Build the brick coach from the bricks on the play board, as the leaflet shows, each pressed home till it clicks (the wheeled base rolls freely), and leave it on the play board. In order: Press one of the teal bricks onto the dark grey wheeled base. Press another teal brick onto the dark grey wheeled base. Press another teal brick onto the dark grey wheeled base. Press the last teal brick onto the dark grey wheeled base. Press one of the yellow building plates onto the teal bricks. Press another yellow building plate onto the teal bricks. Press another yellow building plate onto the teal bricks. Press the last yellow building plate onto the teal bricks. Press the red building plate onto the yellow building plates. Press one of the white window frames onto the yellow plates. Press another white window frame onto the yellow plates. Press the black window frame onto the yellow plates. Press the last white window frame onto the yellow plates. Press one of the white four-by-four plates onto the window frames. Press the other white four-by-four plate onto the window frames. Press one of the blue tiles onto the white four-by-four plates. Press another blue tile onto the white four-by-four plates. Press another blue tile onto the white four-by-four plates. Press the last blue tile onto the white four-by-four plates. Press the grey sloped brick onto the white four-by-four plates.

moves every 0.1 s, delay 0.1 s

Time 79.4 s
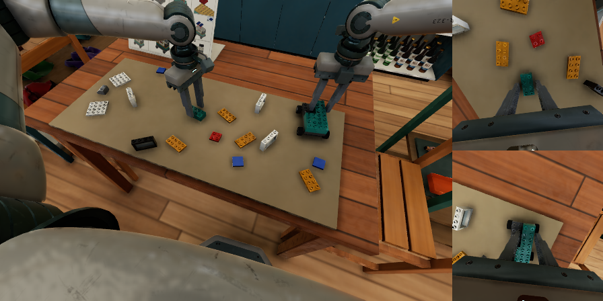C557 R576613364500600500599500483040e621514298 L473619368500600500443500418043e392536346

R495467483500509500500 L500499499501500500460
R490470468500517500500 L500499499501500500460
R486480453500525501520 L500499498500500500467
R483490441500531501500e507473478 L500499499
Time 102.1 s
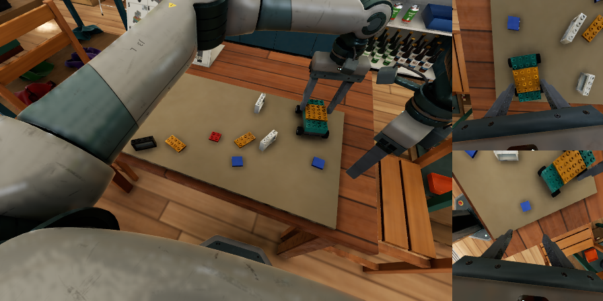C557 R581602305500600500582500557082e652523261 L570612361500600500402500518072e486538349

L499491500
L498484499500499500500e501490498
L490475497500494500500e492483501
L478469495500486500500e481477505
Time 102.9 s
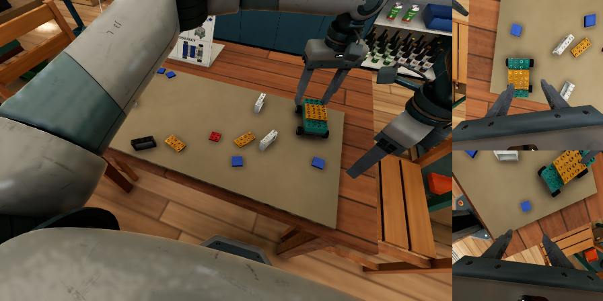C557 R581602306500600500582500557082e652522261 L557602359500600501401500487077e469528354

R466492516 L412499480499442500500e418484510
R451493524 L411499479499441500500e418484504
R439495530 L411500479499441500500e418486499
R432497533 L411500479499441500500e418488494
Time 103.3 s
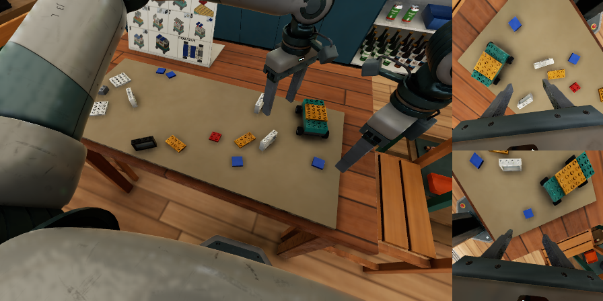C557 R571600311500600500582500557082e643518276 L530601353501600501428501430082e442522356

R429498534 L411500479498441500500e418491489
R428499534 L411500479498441501500e417492484
R428501534 L412501479498441501500e417496479
R429503535 L412505478499441501500e417501474
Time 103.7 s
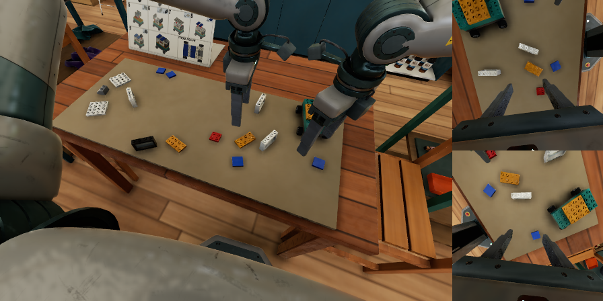C557 R549600322500600500582500557082e624515296 L502602347501600501485501401082e415519351

R429511535 L412516479499441501500e417510470
R431521534 L414529479499442501500e418520467
R437532531 L422540481499447500500e427530467
R447539527 L434545483499455500500e437533469
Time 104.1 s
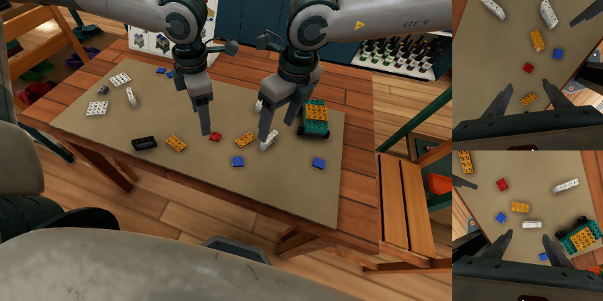C557 R527604334500600499582500557082e603518311 L475607341501600501548500412082e389523341

R463541518 L454539487499469501500
R479537510 L473528491500482501500
R492529504 L489515495500492501500
R499520501
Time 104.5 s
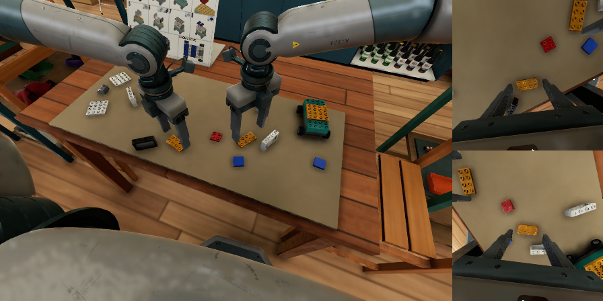C557 R515616340500600499582500557082e593526318 L460619337501600500575500434082e378531335

hold
R500505499
hold
hold
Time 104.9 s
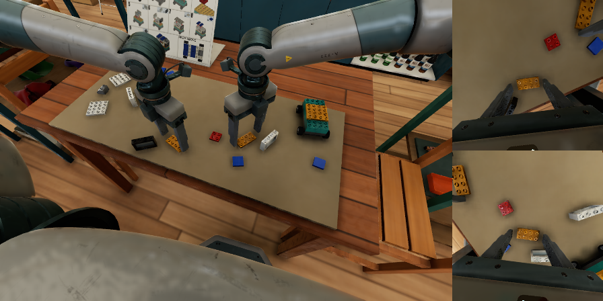C557 R514620340500600500582500557082e592528318 L459620337500600500576500435082e378531335

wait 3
R501499499
R502499499 L502499499
R503499499 L503499499
hold
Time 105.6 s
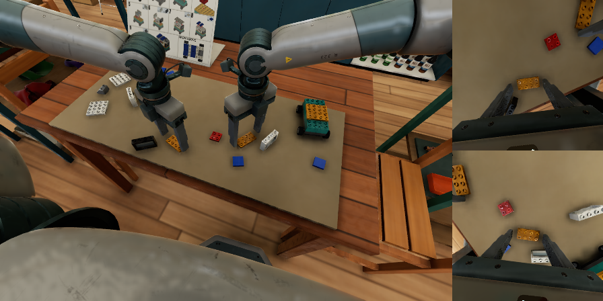C557 R514620340500600500582500557082e593528318 L460620337500600500576500435082e378531335

hold
hold
hold
R501505498
R501511498
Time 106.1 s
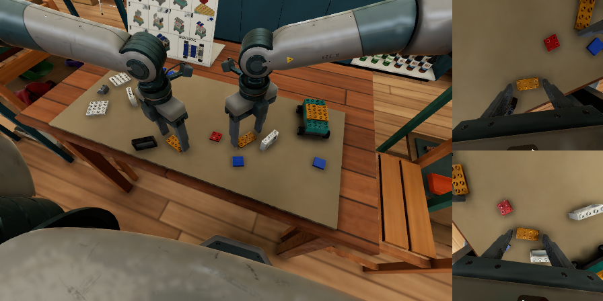C557 R515620340500600500582500557082e593528318 L460620337500600500576500435082e378531336

R501512498
R500509499
hold
R500501499500500500460
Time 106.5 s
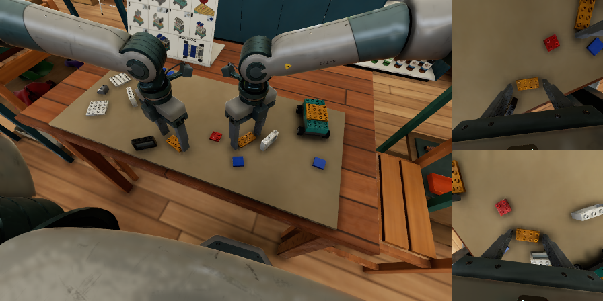C557 R515624340500600500582500557082e593530319 L460620337500600500576500435082e378531336

R500500499500500500460
R501499499500500500460
R501499499500500500490
R501499499500500500490
R500499499500500500490
hold
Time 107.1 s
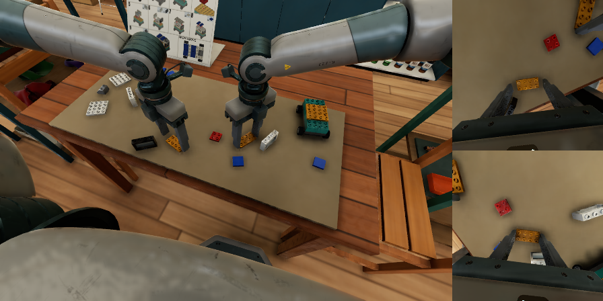C557 R515624340500600500582500557063e593530319 L460620337500600500576500435082e378531336

hold
R501498499
R501492499
R502483499
R509467500500503500500
R520452501500508500500e519469486
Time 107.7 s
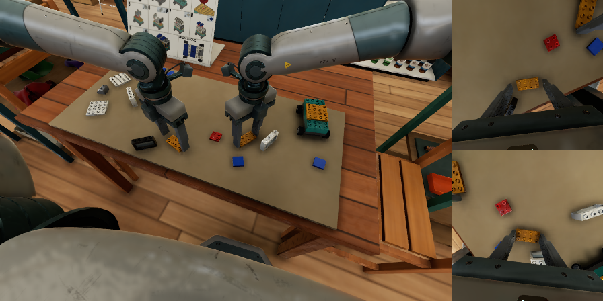C557 R515621340500600500582500557063e594528318 L460620337500600500576500435082e378531336

R540441503500517500500e534461476
R558437504500524500500
R573446505500530500500
R580458506500533500500
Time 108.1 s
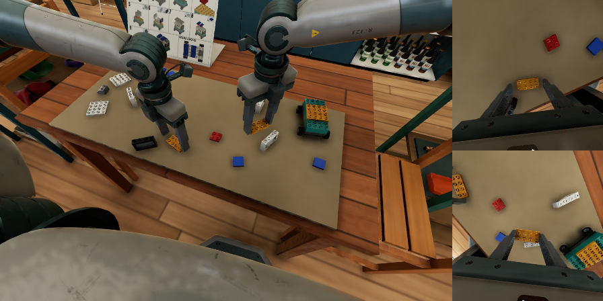C557 R528604341500600500591500541063e607516308 L460620337500600500576500435082e378531336

R583480506499534500500
R583499506499534499500
R576519506500531499500e545511468
R565531505500527499500
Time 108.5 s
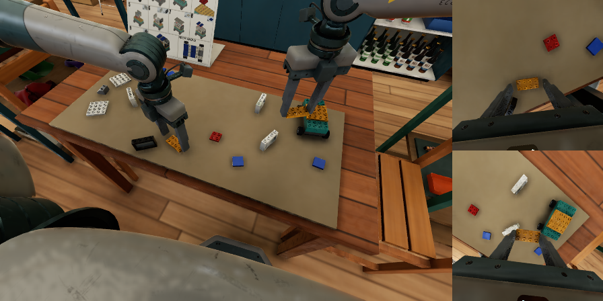C557 R554597344500600500600500505063e625515296 L460620337500600500576500435082e378531336

R545532503500519499500
R527525501500511499500
R512515500501505500500
hold
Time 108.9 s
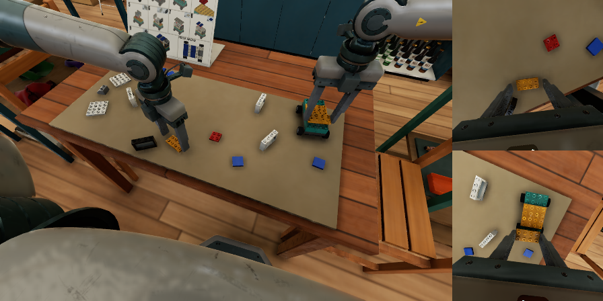C557 R568607345500600499599500484063e631520292 L460620337500600500576500435082e378531336

hold
hold
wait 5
R500502499
R500505499
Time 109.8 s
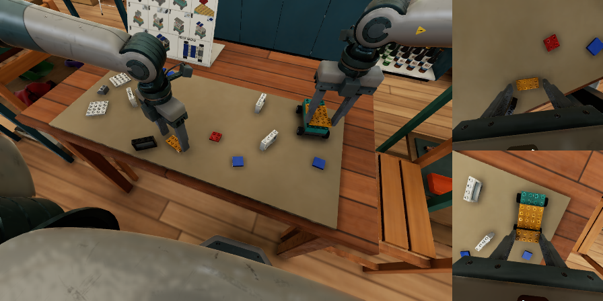C557 R569608345500600500599500483063e632520291 L460620337500600500576500435082e378531336

R500506499
hold
R500502500
R500501500
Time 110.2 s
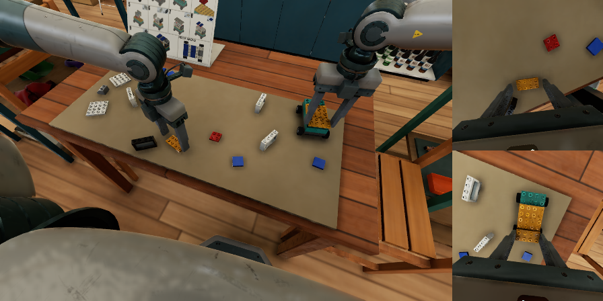C557 R569610345500600500599500483063e632521292 L460620337500600500576500435082e378531336

R500501501
R500502500
R500506499
R500510499
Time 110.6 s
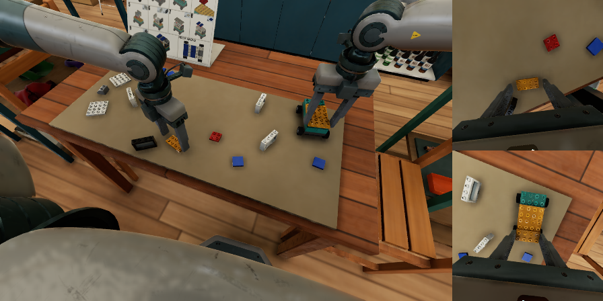C557 R569610346500600500599500483063e632522292 L460620337500600500576500435082e378531336

R500512498
R500515498
R500516498499500500500
R501513499
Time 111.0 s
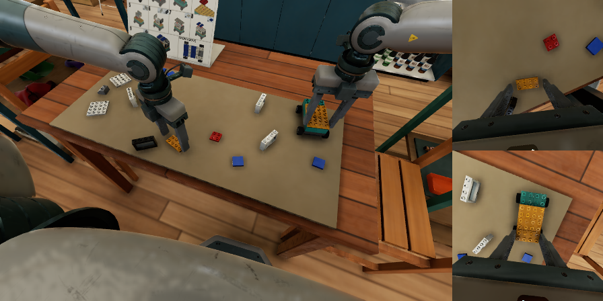C557 R569612346500600501599500483063e632523293 L460620337500600500576500435082e378531336

R501506498
R501500498
R500499498
hold
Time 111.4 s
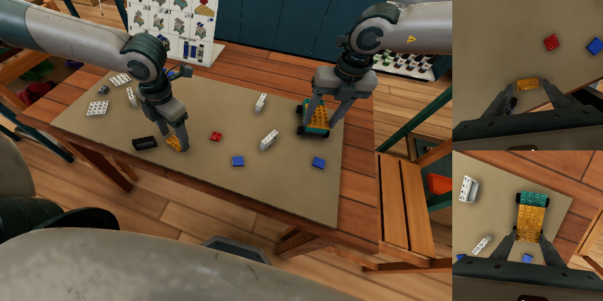C557 R569612346500600501599500483063e632522293 L460621337500600500576500435082e378531336

hold
hold
R500499498
hold
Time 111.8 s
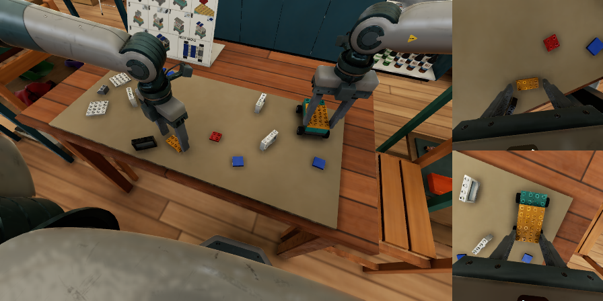C557 R569611346500600500598500483063e631522292 L460620337500600500576500435082e378531336

hold
hold
hold
R500499499500500500510 L500506499
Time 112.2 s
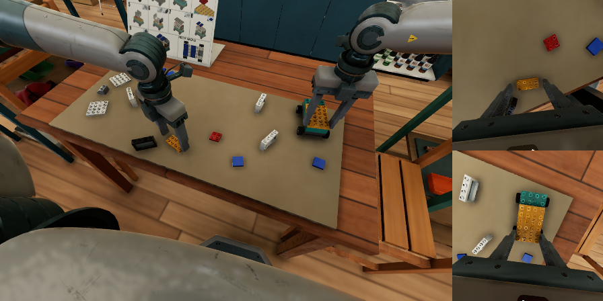C557 R569611345500600500599500483063e631522292 L460620337500600500576500435082e378531336

R500499499500500500509 L500512499
L500513499
R501498499
R501494499 L500504499
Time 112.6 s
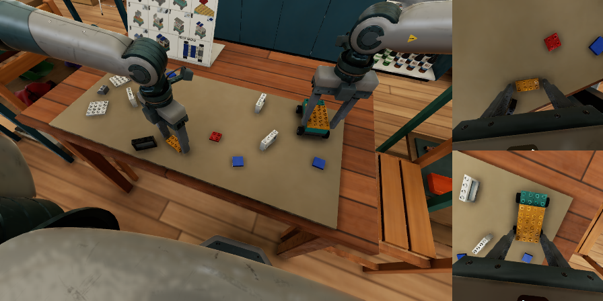C557 R568611345500600500599500483072e631522292 L460624337500600500576500435082e378533336

R501488498 L500501498500500500460
R503480491500501500500 L500500499500500500460
R506473482500502500500 L501499499500500500460
R512474465500505500500e517483474 L501499499500500500490
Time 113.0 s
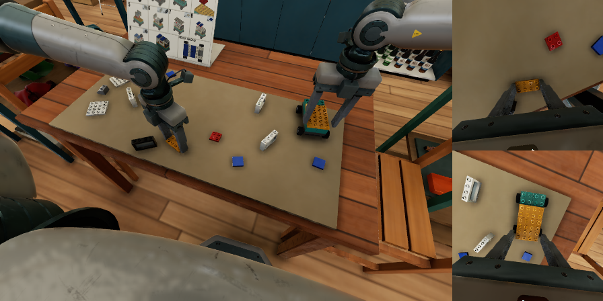C557 R569608344500600500598500482072e633520290 L460624337500600500576500435063e378533336

R517478450500507500486e525485464 L501499499500500500490
R521487437500509500500e532490455 L500499499500500500490
R523493431500509500479e534496451 L500498499
R524498430499509500500e534501449 L500494499
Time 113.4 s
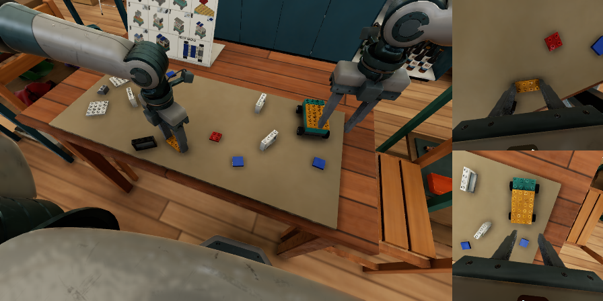C557 R574601329500600501597500475045e642515277 L460624337500600500576500435063e378533336

R522501433499509500500e532505450 L502488499
R518503445499508500500e524506459 L509478502501499500500
R513503460e517506470 L521468505501497500500
R508502476499503500500e509504483 L541460512500494500500
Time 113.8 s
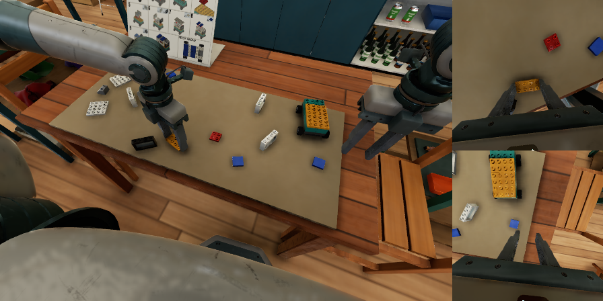C557 R581601309500600501594500466043e651517262 L461620337500600500576500435063e380530337

L560456517500492500500
L576455522500490500500
L584455523500489500500e583464529
L587458523500488500500e586467524
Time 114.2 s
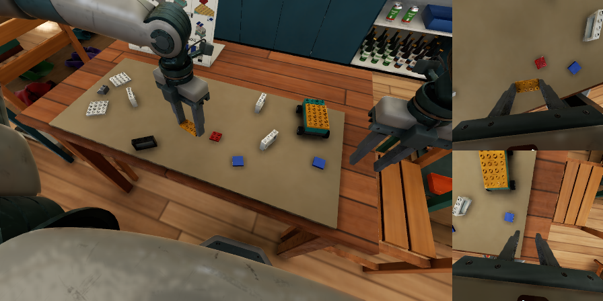C557 R582602305500600500593500464043e652517260 L480606343500600500582500442063e401519346

L588464523500488499500e586473519
L588475524501488499500
L588485524501488499500
L587493525501488499500
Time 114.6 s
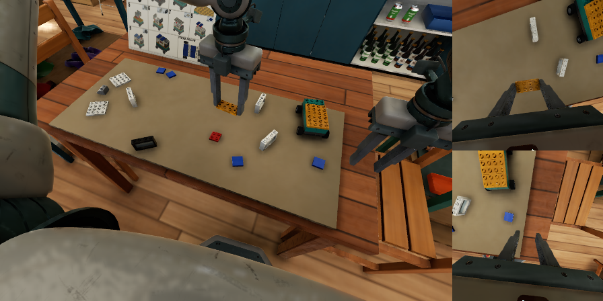C557 R582602305500600500593500464043e651517260 L504596350499600499588501452063e422513351

L587498525501488499500e586505504
L587500525501488499500e586508499
L587501525501488499500e587512494
R499499499 L587506526501488499500e589519490
